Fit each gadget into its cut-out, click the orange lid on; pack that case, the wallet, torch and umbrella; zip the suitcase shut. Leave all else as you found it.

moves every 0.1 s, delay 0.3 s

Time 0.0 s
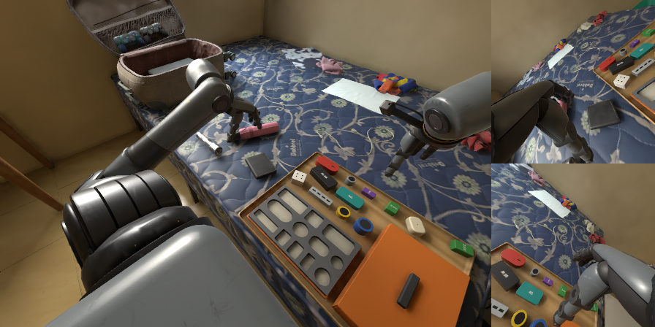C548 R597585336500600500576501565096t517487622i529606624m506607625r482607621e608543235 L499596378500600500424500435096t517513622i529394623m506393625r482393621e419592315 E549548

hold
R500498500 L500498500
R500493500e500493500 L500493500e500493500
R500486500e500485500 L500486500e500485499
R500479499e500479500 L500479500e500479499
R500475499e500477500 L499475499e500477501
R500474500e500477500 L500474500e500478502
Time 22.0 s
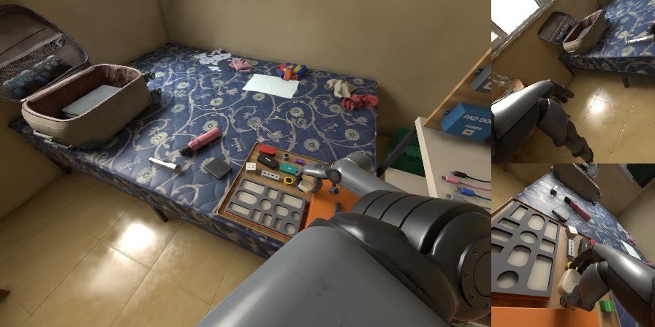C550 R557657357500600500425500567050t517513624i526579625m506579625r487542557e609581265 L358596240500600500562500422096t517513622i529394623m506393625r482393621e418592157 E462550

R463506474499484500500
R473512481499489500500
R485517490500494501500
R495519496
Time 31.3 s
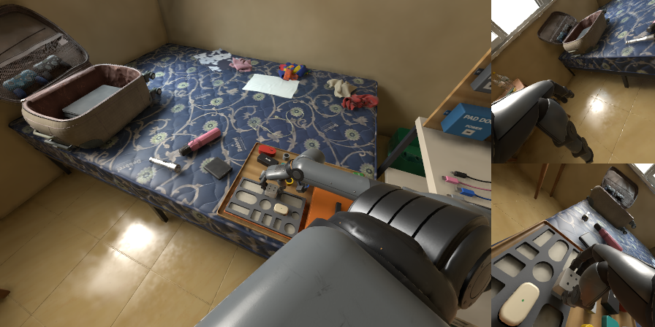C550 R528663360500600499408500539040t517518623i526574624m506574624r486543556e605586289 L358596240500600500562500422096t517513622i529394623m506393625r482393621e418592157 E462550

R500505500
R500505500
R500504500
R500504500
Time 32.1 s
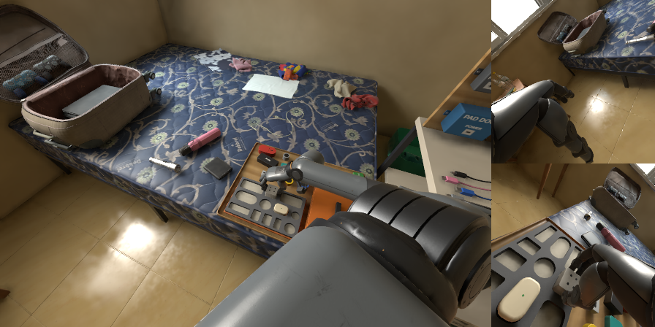C550 R528667361500600499407500537040t517518623i526574624m506574624r486543556e604587290 L358596240500600500562500422096t517513622i529394623m506393625r482393621e418592157 E462550

hold
hold
R500500500t501510499i500495500m500495499
R500501500t500499500i500499500m500499500
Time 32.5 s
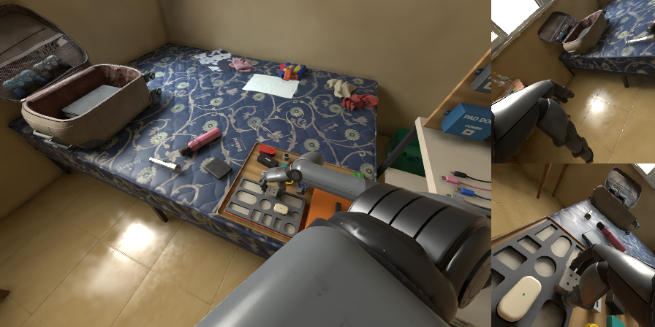C550 R528668361500600499407500537040t517518623i526574624m506574624r486543556e603587290 L358596240500600500562500422096t517513622i529394623m506393625r482393621e418592157 E462550

Ri500501500m500501500
R500500500t500499500i500502500m500502500
R500499500t500499500i500503500m500503500
R500498500t500498500i500503500m500503500
R500497500t500494500i501506500m500507500r500499504
R500495500t500495500r500499505
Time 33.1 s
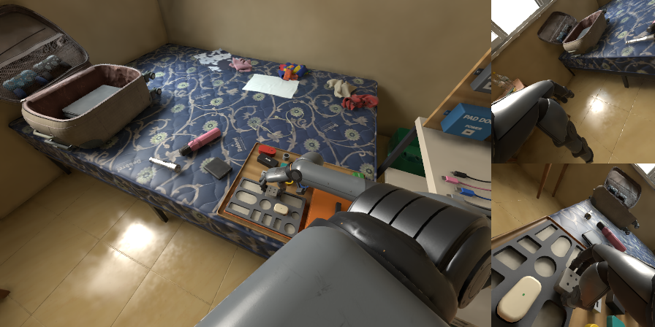C550 R528668361500600499407500537045t517515624i526577625m506576625r486543556e603587290 L358596240500600500562500422096t517513622i529394623m506393625r482393621e418592157 E462550

R500488503500501500500r500499505
R500482507500504500500i500502500r500499505
R501484513500515500500r500499505e497509490
R501491518500526500500r500499504
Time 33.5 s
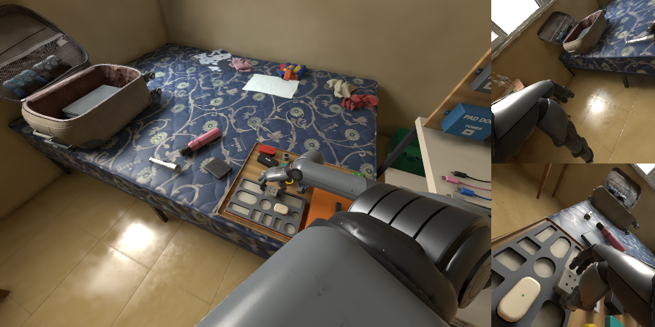C550 R528665362500600499407500537055t516511624i527582625m506583625r487542561e604586290 L358596240500600500562500422096t517513622i529394623m506393625r482393621e418592157 E462550

R500497522500532500500
R500499526501533500500r500500501
R500500527501534500500
R500500527500534499500
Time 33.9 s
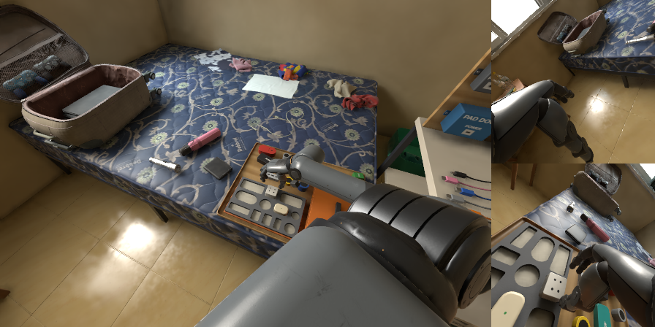C550 R529660369500600499425500566057t516510624i527583625m506583625r487540566e600594285 L358596240500600500562500422096t517513622i529394623m506393625r482393621e418592157 E462550

R500501526500534499500
R500501527501534499500
R500500527501533499500
R500500527501533499500
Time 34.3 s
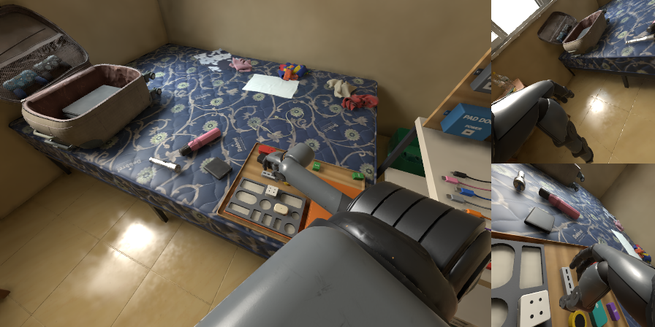C550 R529660379499600499460501592057t516510624i527583625m506583625r487540566e589606282 L358596240500600500562500422096t517513622i529394623m506393625r482393621e418592157 E462550

R500500527501534499500
R500500527500534499500
R500500526500533499500
R499501524501530499500
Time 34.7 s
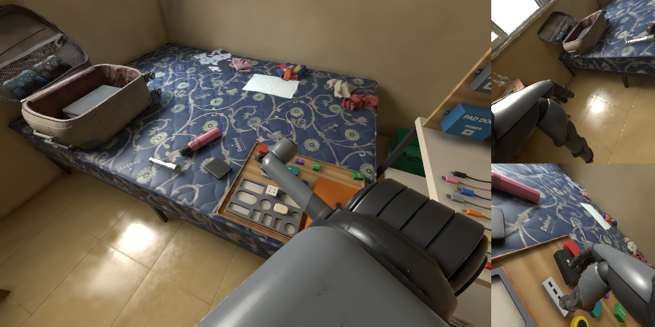C550 R530661392499600499516501599057t516510624i527583625m506583625r487540566e567618288 L358596240500600500562500422096t517513622i529394623m506393625r482393621e418592157 E462550

R499504518501522499500
R500507511500513499500
R500506504500506500500
hold
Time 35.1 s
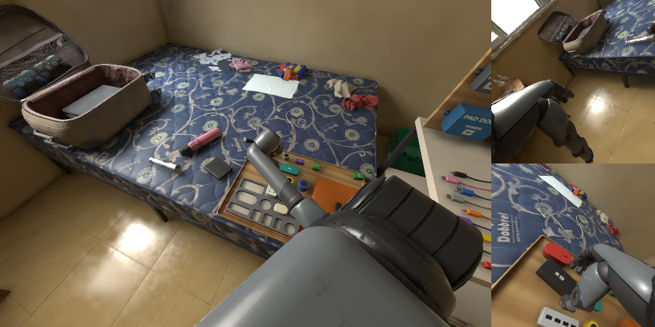C550 R530661402500600500556501583057t516510624i527583625m506583625r487540566e552618299 L358596240500600500562500422096t517513622i529394623m506393625r482393621e418592157 E462550

hold
hold
hold
R503508500
R506516500
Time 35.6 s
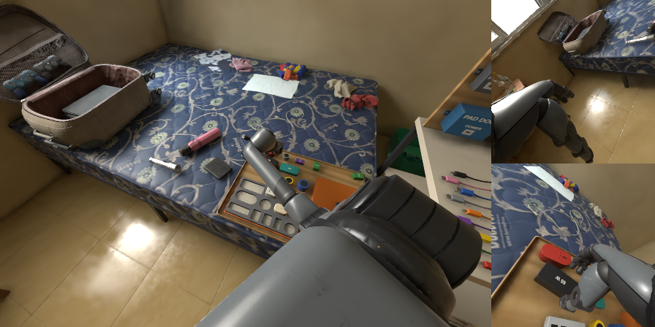C550 R530663403500600500560501580057t516510624i527583625m506583625r487540566e550618300 L358596240500600500562500422096t517513622i529394623m506393625r482393621e418592157 E462550

R505520500
R502518500
R500511500
hold
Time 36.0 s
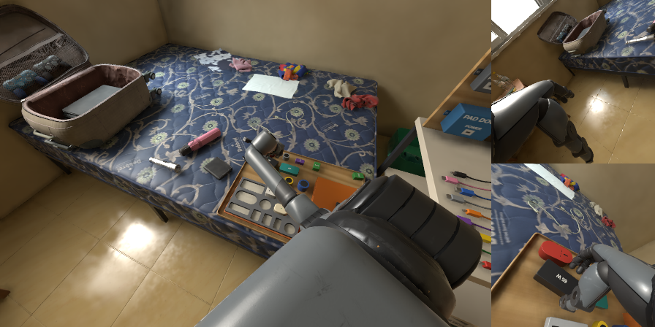C550 R531669403500600499560501580057t516510624i527583625m506583625r487540566e550618300 L358596240500600500562500422096t517513622i529394623m506393625r482393621e418592157 E462550

hold
hold
Rt500505500i500495500m500495500
hold
Rt500505500i500495500m500495500
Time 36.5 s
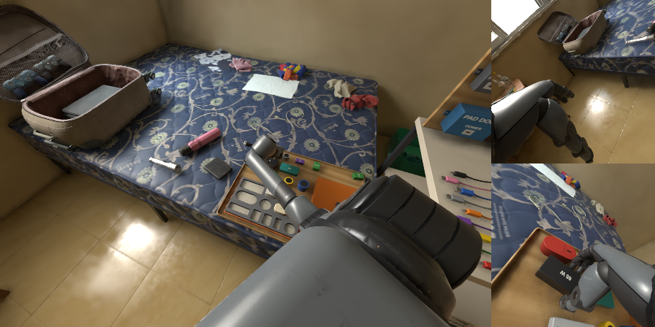C550 R531671403500600500560501580057t516510624i527583625m506583625r487540566e550618300 L358596240500600500562500422096t517513622i529394623m506393625r482393621e418592157 E462550

Rt500504500i500495500m500495500
Rt500504500i500495500m500495500
Rt500504500i500495500m500495500
Rt500504500i500499500m500495500
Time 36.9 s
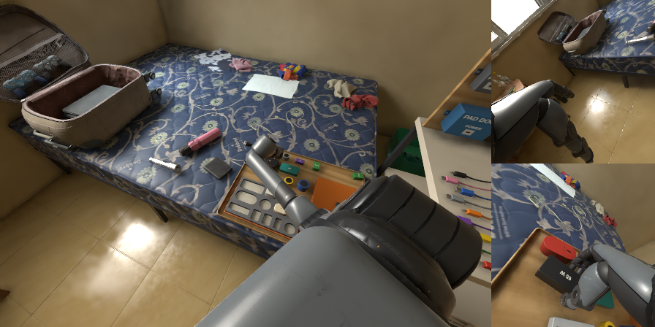C550 R531671403500600500560501580046t516515624i526578625m506578625r487540566e550618300 L358596240500600500562500422096t517513622i529394623m506393625r482393621e418592157 E462550

Ri500498499m500498499
Rt501511498i500495499m500496498r500500498
Rt502518496i499491498m500493497r500500497
R500493500t502518497m500492498
R500481500t501518497i499490499m500490498r500500497e505499502
R500472499r500500497
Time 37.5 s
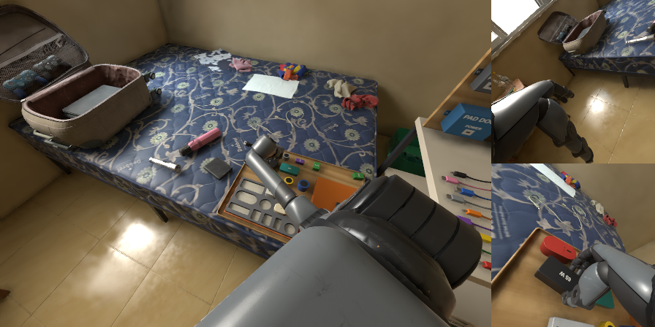C550 R531671403500600500560501580039t517518623i526574624m506574624r487541565e550618300 L358596240500600500562500422096t517513622i529394623m506393625r482393621e418592157 E462550

R498467496i499490498
R492471486500498500500t502519496r500500497
R483483471500494500500
R478494460500491500500
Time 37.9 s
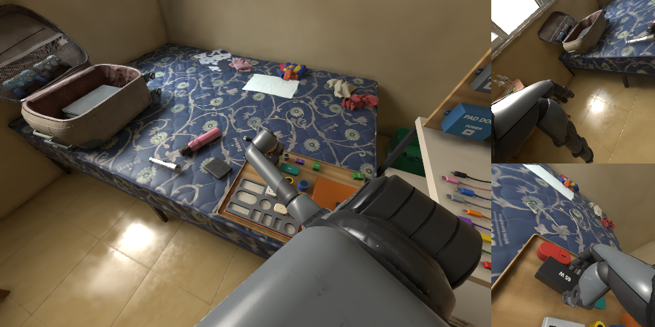C550 R531661403500600500560500580039t516518624i526574625m506573625r487541561e551618300 L358596240500600500562500422096t517513622i529394623m506393625r482393621e418592157 E462550

R476498455500491500500r500501498
R475499455499491500500e507505468
R475500455499491500500e513501472
R478503460500492500500r500501498e518498479
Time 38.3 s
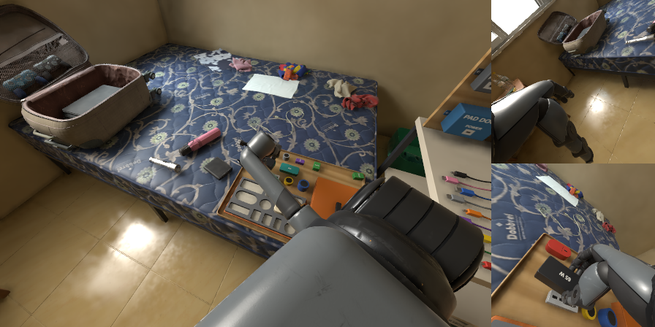C550 R522656387500600500551500586039t516518624i526574625m506573625r487541559e553621287 L358596240500600500562500422096t517513622i529394623m506393625r482393621e418592157 E462550

R483509468500494500500e515498485
R489516480499496501500e508499489
R495519492
R499515498
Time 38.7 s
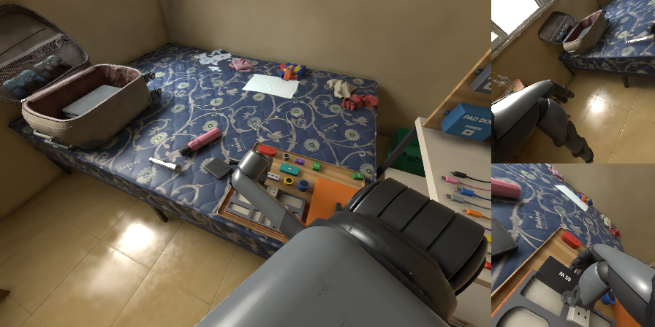C550 R514657371500600500541500591039t516518624i526574625m506573625r487542557e558621279 L358596240500600500562500422096t517513622i529394623m506393625r482393621e418592157 E462550

R501507500500500500500
hold
R500499500
hold
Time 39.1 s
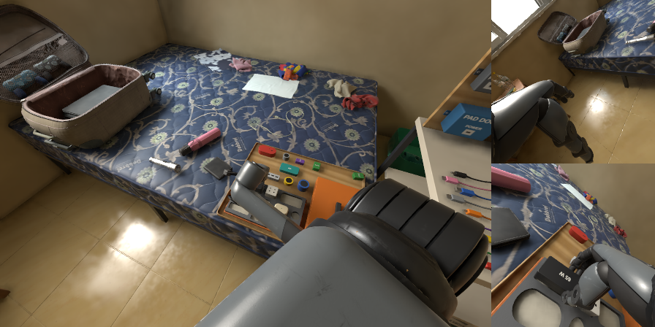C550 R512664367500600499539501592039t516518624i526574625m506573625r486542556e560621275 L358596240500600500562500422096t517513622i529394623m506393625r482393621e418592157 E462550

hold
R501500501
R503501501
R503503501
R502504501
R501503501
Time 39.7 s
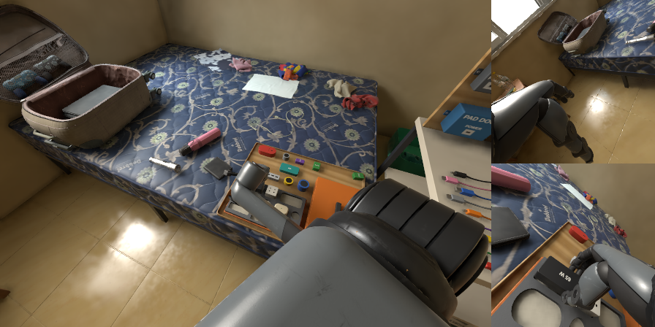C550 R512665368500600500539501592039t516518624i526574625m506573625r486542556e560621275 L358596240500600500562500422096t517513622i529394623m506393625r482393621e418592157 E462550

R500503500
R499503500
R500504500
R500504500
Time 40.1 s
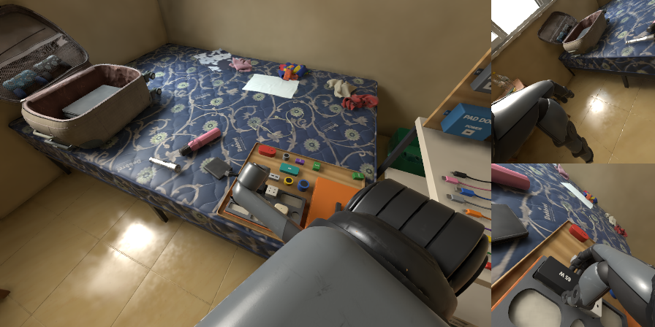C550 R513666368500600499539501592039t516518624i526574625m506573625r486542556e561621275 L358596240500600500562500422096t517513622i529394623m506393625r482393621e418592157 E462550

R500504499
R500502499
R500501500
R500500500
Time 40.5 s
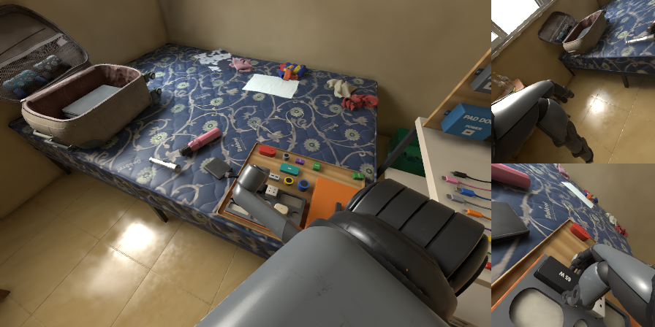C550 R513669368500600500539501592039t516518624i526574624m506573625r486542556e560621275 L358596240500600500562500422096t517513622i529394623m506393625r482393621e418592157 E462550

hold
hold
R500500500t501510499i500495500m500495499
R500501500t499500500i500499500m500499500
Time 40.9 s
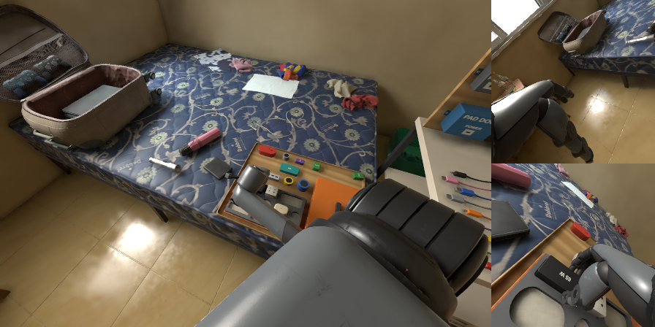C550 R513669368500600500539501592039t516518624i526574624m506573625r486542556e560621275 L358596240500600500562500422096t517513622i529394623m506393625r482393621e418592157 E462550

R500500500t500499500i500501500m500501500
Rt500499500i500502500m500502500
R500499500t500499500i500502500m500502500
R500498500t500498500i500503500m500503500
R500497500t501495500i500504500m500505500r500499504
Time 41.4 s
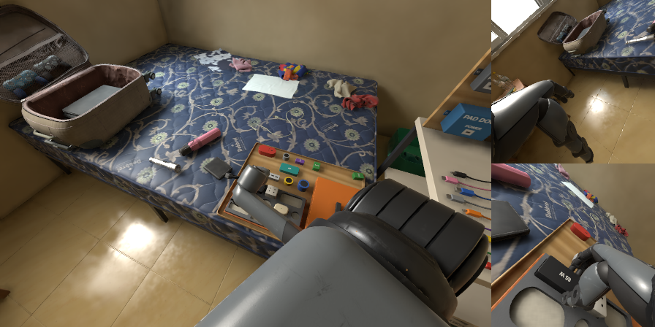C550 R513669368500600500539500592043t516516624i526575625m506575625r486542556e560621275 L358596240500600500562500422096t517513622i529394623m506393625r482393621e418592157 E462550

R500495500t501497500i500504500r500498506
R502487502r500497507
R506480506r500499506
R515483518t500501500r500500504
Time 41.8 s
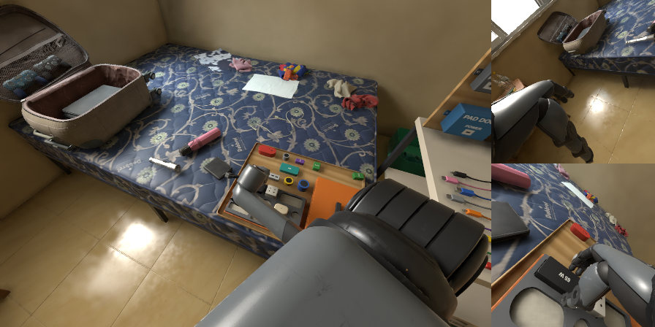C550 R513668368500600500539500592049t516513624i526578625m506579625r487542558e560621275 L358596240500600500562500422096t517513622i529394623m506393625r482393621e418592157 E462550

R524491530500501500500r500501503e508497520
R530497537
R532499539
R532499539
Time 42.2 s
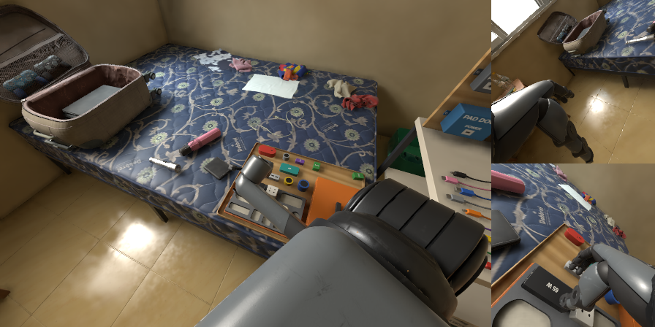C550 R519661376500600500539500592051t517513624i527580625m506581625r487540566e562620280 L358596240500600500562500422096t517513622i529394623m506393625r482393621e418592157 E462550

R532499539500501500500
R532500538
R531500538e506490526
R531500538e506488527
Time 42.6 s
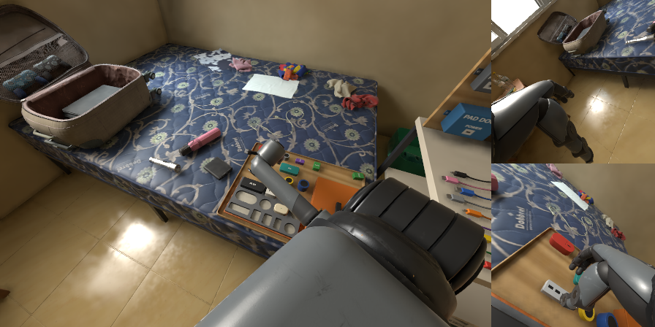C550 R533661393499600499540501592051t517513624i527580625m506581625r487540566e565618290 L358596240500600500562500422096t517513622i529394623m506393625r482393621e418592157 E462550

R530500536
R522504526
R513507515
R506505506501501499500
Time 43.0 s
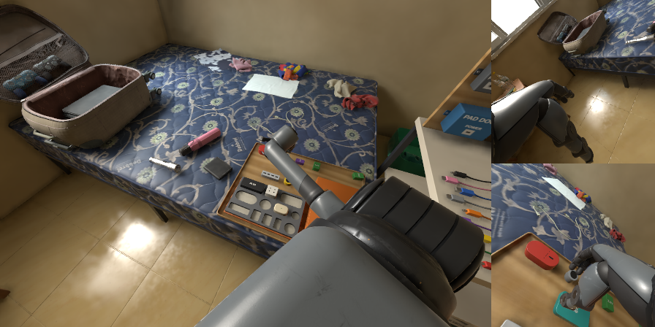C550 R545661407499600499540501591051t517513624i527580625m506581625r487540566e566615299 L358596240500600500562500422096t517513622i529394623m506393625r482393621e418592157 E462550

R501502502
hold
hold
hold
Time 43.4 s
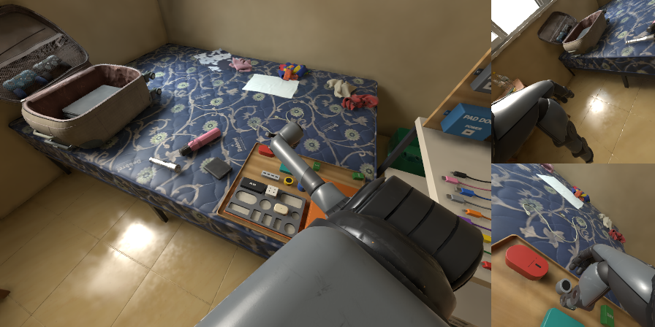C550 R550663414500600500541500591051t517513624i527580625m506581625r487540566e566612305 L358596240500600500562500422096t517513622i529394623m506393625r482393621e418592157 E462550

R502509499i500499500m500498500
R504517499t500505500i500497500m500497499
R503520500t500502500i500498500
R501517501t500503500
R500510500t501510498i500495499m500494499r500500498
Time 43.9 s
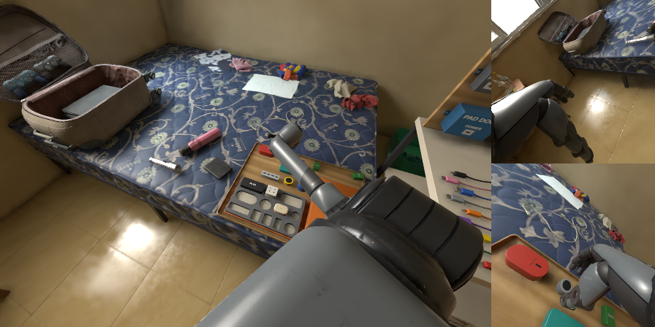C550 R550665414500600500541500591050t517513624i527580625m506580625r487540566e566612305 L358596240500600500562500422096t517513622i529394623m506393625r482393621e418592157 E462550

Rt500502500i500499500m500500501r500500501
Rt500507499i500495500m500497500r500500499
Rt499496501i500500501m500501501r500500501
Rt500501500i500498500m500497500
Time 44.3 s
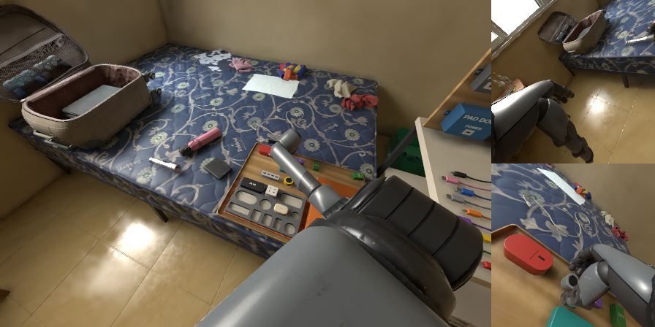C550 R551672413500600500541500591039t517520623i526576624m506575624r487541566e564613305 L358596240500600500562500422096t517513622i529394623m506393625r482393621e418592157 E462550

Rt500503500i499495500m500495500
hold
Rt500504500i499494500m500495500
Rt500503500i499494500m500495500
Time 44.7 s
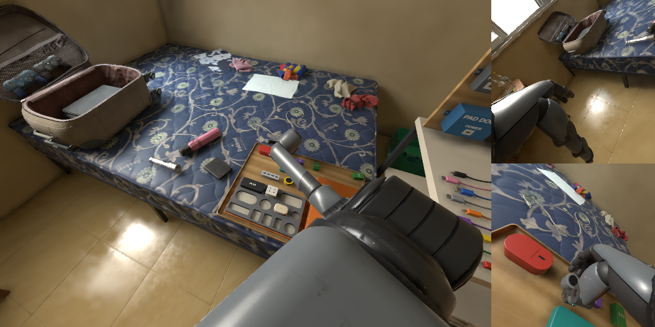C550 R551672413500600500541500591037t517520624i526574625m506574625r487540566e564613305 L358596240500600500562500422096t517513622i529394623m506393625r482393621e418592157 E462550

Rt500503500i499494500m500495500
Rt500499500i500499500m500499500
Rt500507499i500497499m500498499r500500499
Rt501515497i500494498m500495498r500500497
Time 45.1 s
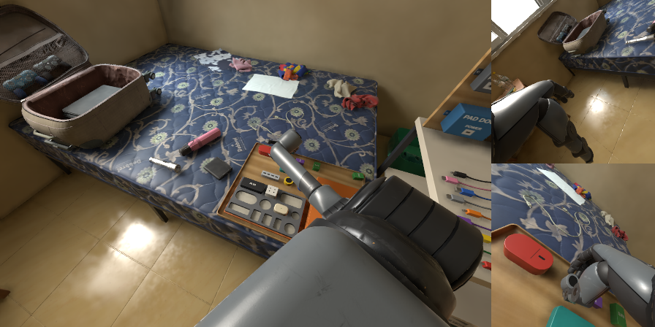C550 R551672413500600500541500591027t517524624i525567625m506568625r487540566e564613305 L358596240500600500562500422096t517513622i529394623m506393625r482393621e418592157 E462550

Rt502519495i499492497m500493497
R500498500r500500497
R500487500t502518495i499490497m500490497r500500497
R501475500
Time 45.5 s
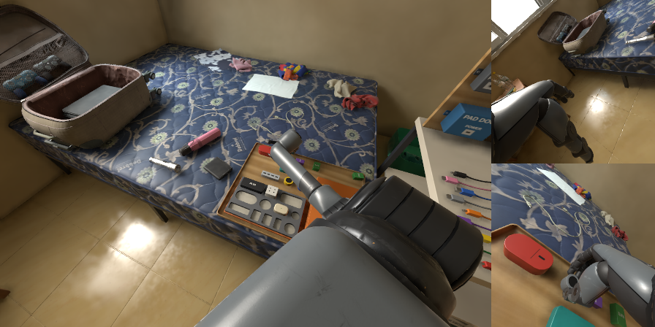C550 R551672413500600500541500591025t517526623i525566625m506568624r487541565e564613305 L358596240500600500562500422096t517513622i529394623m506393625r482393621e418592157 E462550

R501468497r500500497
R500467491r500500497
R499477475499502500500e513503481
R499490458499504500500r500501497
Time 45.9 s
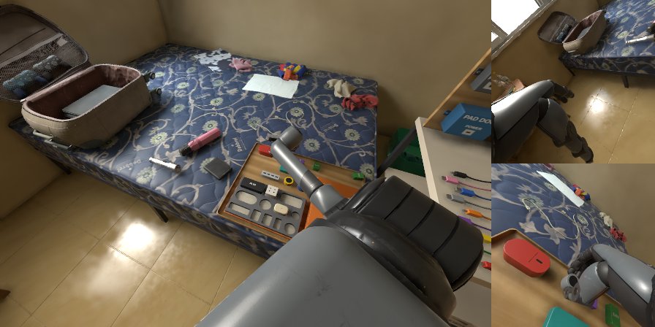C550 R551667413500600500541500591024t517527623i525566624m506567625r487541562e565613304 L358596240500600500562500422096t517513622i529394623m506393625r482393621e418592157 E462550

R499498449500504500500
R499500446500505500500
R499501445499505500500r500501499
R499501446499505500500
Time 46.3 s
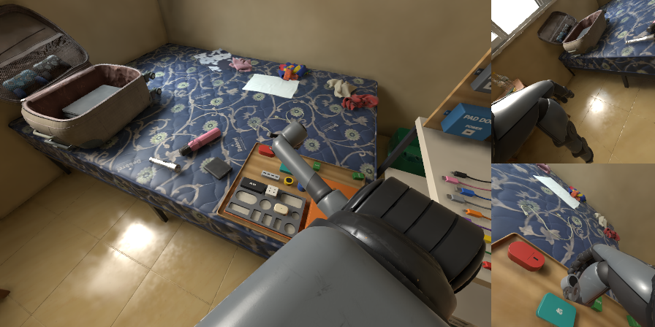C550 R551656400500600500544500590024t517526623i525566624m506567625r487541558e572615291 L358596240500600500562500422096t517513622i529394623m506393625r482393621e418592157 E462550

R499501445499505500500e507498453
R499501445499505500500
R499501445499505500500
R499501446499504501500e504487452
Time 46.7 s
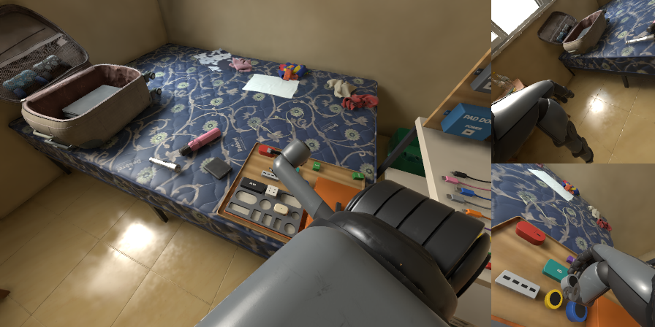C550 R551656377500600500551500586024t517526623i525566624m506567625r486542556e574616270 L358596240500600500562500422096t517513622i529394623m506393625r482393621e418592157 E462550

R499501446499504500500e516478457
R499502447500505500500e515476460
R499508457500504500500e507481466
R499514470499503500500e506485479
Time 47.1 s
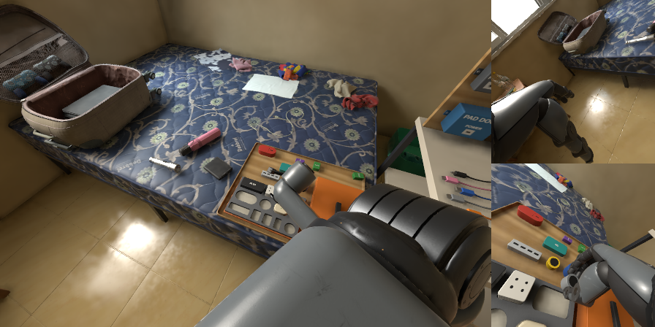C550 R551656353500600500557500582024t517526623i525566624m506567625r486542556e578610249 L358596240500600500562500422096t517513622i529394623m506393625r482393621e418592157 E462550

R499519484e506491492
R500521494
R501513499
R500504500
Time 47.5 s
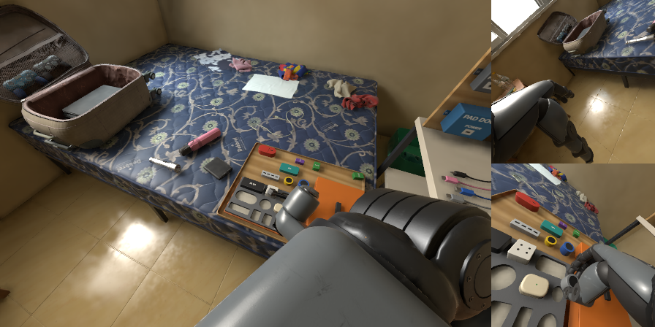C550 R550660337500600500561500579024t517526623i525566624m506567625r486542556e581603240 L358596240500600500562500422096t517513622i529394623m506393625r482393621e418592157 E462550

hold
R500500500
hold
hold
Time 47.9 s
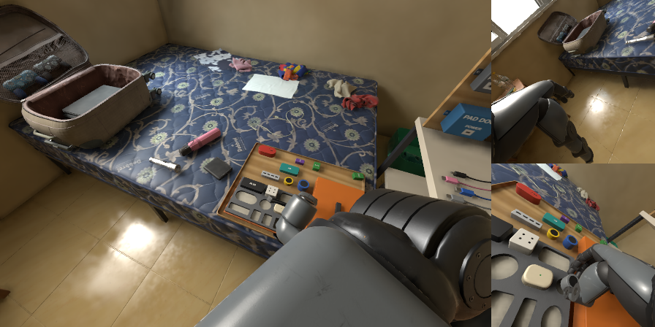C550 R550665336500600499561500579024t517526623i525566624m506567625r486542556e581603240 L358596240500600500562500422096t517513622i529394623m506393625r482393621e418592157 E462550

R499501500
R498503500
R498504501
R499504501
R499504500
R500504500
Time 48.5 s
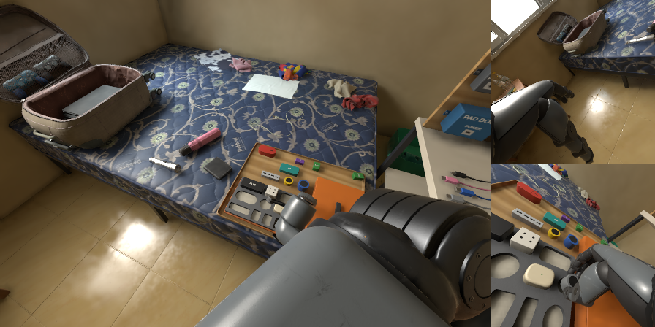C550 R550666336500600499561500579024t517526623i525566624m506567625r486542556e580604240 L358596240500600500562500422096t517513622i529394623m506393625r482393621e418592157 E462550

R500505500
R500505500
R500504500
R500504500
